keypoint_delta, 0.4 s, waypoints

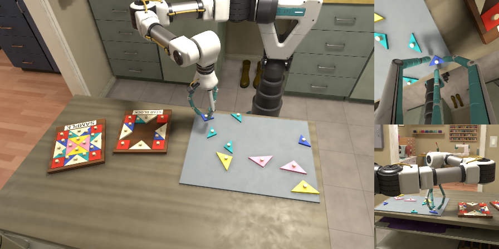R 25 717 717, 0 100 0, -34 0 94, 37, tips 0 -25 199, 22 13 200, -22 12 199. Base. Camera 758, -5 73 68, 100 7 0

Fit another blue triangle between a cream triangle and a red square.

R500511501495500515506500482t500510500i491495500m509495500
